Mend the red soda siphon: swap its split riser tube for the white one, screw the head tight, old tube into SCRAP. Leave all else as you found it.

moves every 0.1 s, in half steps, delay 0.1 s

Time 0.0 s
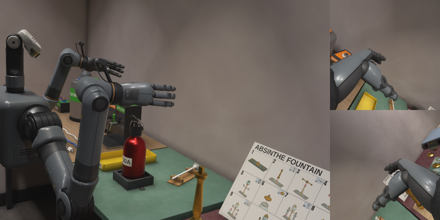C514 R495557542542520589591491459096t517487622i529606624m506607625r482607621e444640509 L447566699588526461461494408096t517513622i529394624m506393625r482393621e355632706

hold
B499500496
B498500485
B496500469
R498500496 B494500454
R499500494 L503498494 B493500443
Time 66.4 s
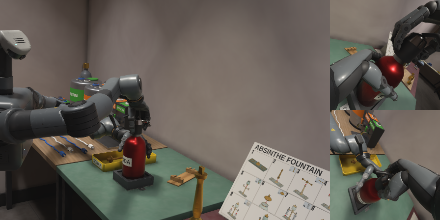C514 R480610619501600502538498593042t516518624i526575625m506576625r485569621e447574510 L479634620514530406401502486096t517513622i529393623m506393625r482394621e372620710

R504504498498518500500
hold
hold
hold
R504504498500500502500t501510498i500494499m499496499 Li500501501
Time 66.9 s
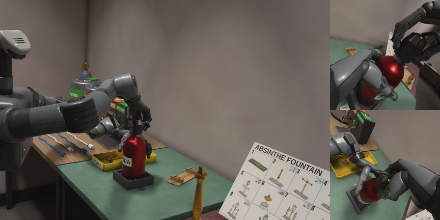C514 R480610619501600501550499586042t516517624i526575625m506576625r485569621e446572510 L479634620514530406401502486096t517513622i529393623m506393625r482394621e372620710

R504502500t499500500i500499500m500499500 Lm500503500r500502500
R502490502502502502500t500499500i500501500m500501500r500501500 Lm500508500r501508500
R498478504 Li500499500m500512500r501511500
R491472511511500495500t500501500i500502500m500502500r500502500 Lm500512500r501510499
R482474520519500490500t500501500i500501500m500501500 Lt500493502i499508502m500500501r500504500
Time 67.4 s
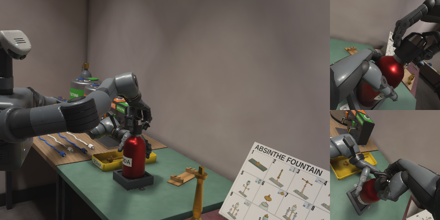C514 R480608620499600502551499586046t516515624i526576625m506577625r485569621e446572511 L480635620514530406401502486096t517514622i529394623m506400625r483401621e372620710

R476478538521498488500t501496500i501506500m500506500r499509500 Lt500477505i499517504m500502500
R478476562521498488500t502499500i500503500m500503500r499509500 Lt501460505i498524504m500507500r500505501
R498476582521498488500t503497500i501508500m500508500r499514500 Lt501457503i498523503m500512500r500507501
R528478585523498488500t501499500i500503500m500503500r499507500e517510552 Lt502456502i498524502m500515499
R556476564523496488500t502495500i501508500m500508500r499510500 Li498525501m500516499r500508501
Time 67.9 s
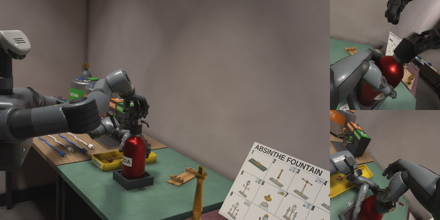C514 R477602633510597520549477584058t516507624i527581625m506582625r485579621e448573514 L480634620514530406401502486090t516508623i528401625m506402625r483402621e372619710

R574476529521496488500t502493500i501511500m500511500r499512500 Lt502459502i498525501
R580486487515498493500t501487500i501516500m500516500r499516500 Li498524501
R571496454t499483497i501513500m500518500r499516500
R541500428500498500500t498484495i501509499m500513499r499510500
R508502414500496500500t496489495i501507498r499507500e475494425
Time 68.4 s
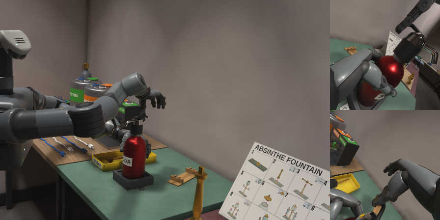C514 R495597637517592535544461581093t521490623i528600625m506600625r483599621e449577516 L480634619514530406401502486087t517506624i528402625m506402625r483402621e373619710

R467502421t496491495r500504500e469492423
R435502442498496500500t496492496
R417502480i500501500
R418504518498496502500t500497499
R439504553t502501500
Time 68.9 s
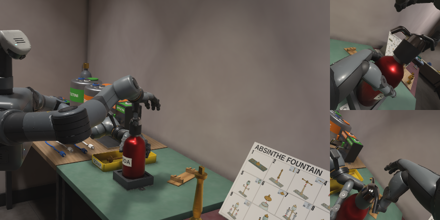C514 R485597622517592536541460582096t514482619i529607623m506607624r482607621e442577500 L479634619514531406401503486088t515507623i528402625m506402625r483402621e372619710

R465504577500498502500t504504502
R502504583500498502500t505507503e529498577
R535502574500498500500t505509504e523496574
R566502544500498500500t504510504e515500554
R581502512500498500500t503510504e507504529 Lt503461501i499523501r500509501
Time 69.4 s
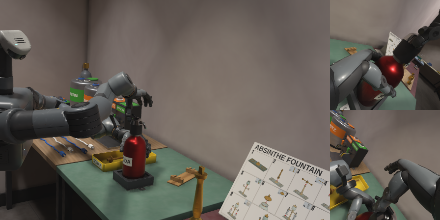C514 R480597640515592535539462584096t517485620i529606623m506607624r482607621e449576515 L480634620514530406401502486088t516506624i528402625m506402625r483402621e372619710

R577502471502498500500t501511504e500506496
R558500439502498498500t499511503e492506461 Lt500462501i499525501m500517499r500509501
R526500418500498498500t496507501e484504438
R490502415500496500500t495502500e473502421
R452502433500496500500t495495498 Li499524501r500509501
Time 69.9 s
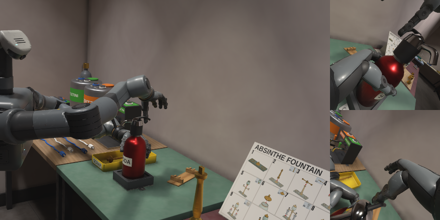C514 R495597631515592536538461584090t522500625i529606623m506607624r482607621e447577511 L480634619514531406401502486086t518505624i528402624m506402625r483402621e373619710

R425502461498496500500t496490497 Li499524501r500509501
R416504500498496502500t498487497 Li499523502r500509501
R422504537500496502500t503485496 Li499521501m500515499r500508501
R447506569t507490497 Lt503461502i499522501r500508501
R480504585500498502500t509496499e529496573 Li499522501r500508501
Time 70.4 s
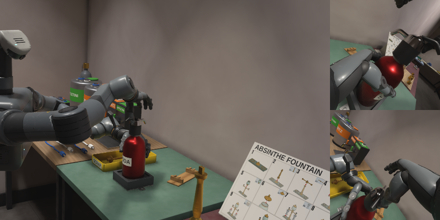C514 R478597626514592537534461585096t510491622i529606623m506607624r482607621e443577501 L479634620514531406401503486086t515506623i528403625m506403625r483403621e372619710

R521504578t509501501 Li499522501r500508501
R553502561500498500500t508505502 Li499522501r500508501
R574502525500496500500t505507503 Lt503462502i499522501r500508501
R581502490 Li499523502r500508501
R567502452502498500500t498505502 Li499524502m500517500r500508501
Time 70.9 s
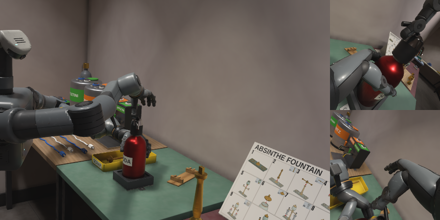C514 R485598642512592536532462587096t523487621i529606623m506607624r482607621e449577518 L480634620514530406401502486086t518505624i528402624m506402625r483402621e373619710

R543502426t496507502i500497501m500496500r500497500 Lt500463502i499524502r500508501
R506502412500498498500t495503500e477502426 Li499524502r500509501
R468504415500496500500t493503501i500498501m500497500e468496417 Li499524501r500508501
R435506442500496500500t494497500i499494501m500494501r500496500e467496427 Lt500463502i499523501r500508501
R416508472498496500500t497497499i499492500m500492500r501493500e474494451 Li500522501m500515499r500508501
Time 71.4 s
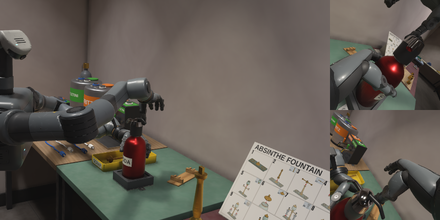C514 R491598625512592538531461587086t519502625i529604624m506604624r482604621e445578504 L480634619514531406401503486087t517507623i528403625m506403625r483403622e373619710

R426510499498496502500t502495499i499494501m500499500r500495500e488494481 Li500521501r499507501
R446510515t504504500i500502499m500501500r500497500 Li500521501r499507501
R471506513 Lt503461502i500521501r499507501
Rt504508500i500500501m500498500r500497500 Li500521501r499507501
Rt503507501m500497500 Lt503462502i500521501m499515499r499507501
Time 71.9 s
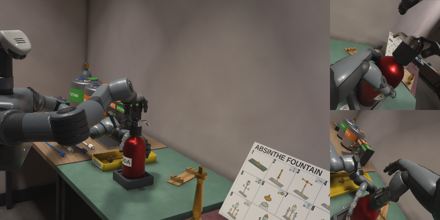C514 R476600624511592537528461588082t514502624i528599625m506601625r483598621e442577499 L480634620514530406401503486087t515507623i528403625m506403625r483403622e372619710

Rt503507500i500496501m500496500r500497500 Li500522501m499516499r499507501
Rt503507500i500495500m500496500r500497500 Li500522501m499516499r499508501
Rt503507500i500495500 Li500522501m499516499r499507501
Rt503509500i500495500m500496500r500497500 Lt503463502i500522501m499516499r499507501
R498502500498500502500t503511500i500495500m500495500r500496500 Li500522501m499516499r499507501
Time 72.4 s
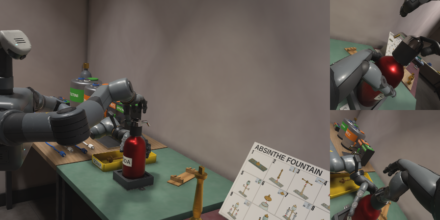C514 R476600624511592537528461588070t515509624i528593626m506596625r483594621e442577498 L480634620514530406401503486087t516506623i528403625m506403625r483403622e372619710

R501506494486498505500t503512500i500495500m500495500 Li500522501m499516499r499507501
R503510492473496508500t502513499i500494499m500495500r500496500 Li500522501m499516499r499507501
R503514494467496509500t501491500i500500499r500498500 Li500522501m499516499r499507501
R503516494463496509500t500494500i500505499m500497500r500497500 Li500522501m499516499r499507501
R505516492463494507500t500493500i500501499m500497500r500497500 Li500522501m499516499r499507501
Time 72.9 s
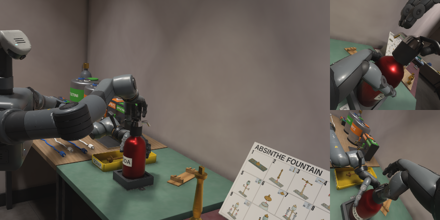C514 R476602622505597522528477593053t517518624i527586626m506589625r484589621e444574503 L480635620514530406401503486087t516506623i528403624m506403625r483403622e372619710

R503512494471500507500t500496500i500498500 Lt503463502i500522501m499516499r499507501
R502506498486516505500i500496500 Li500522501m499516499r499507501
R502500502496530502500t500497500i500498500 Li500522501m499516499r499507501
R502500502498534500500e492476501 Li500522501m499516499r499507501
R502500502500536500500 Li500522501m499516499r499507501
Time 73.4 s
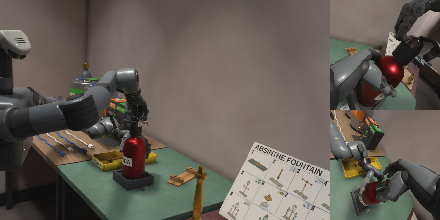C514 R476605621499600502537499593062t517508624i527586625m506586625r484586621e445570511 L479635620515530406401503485087t516506623i528403624m506403625r483403622e372620710

R504500504500536500500 Li500522501m499516499r499507501
R506500503500536500500t500498500 Lt503464502i500522501m499516499r498507501
R504500502500536498500t501503500i500498500m500499500 Li500522501m499516499r498507501
R504500502498536500500t501508500i500496500m500498500 Li500522501m499516499r498507501
R504500502498536500500t501513500i500494500m500496500r500498500 Lt502464502i500522501m499516499r498507501
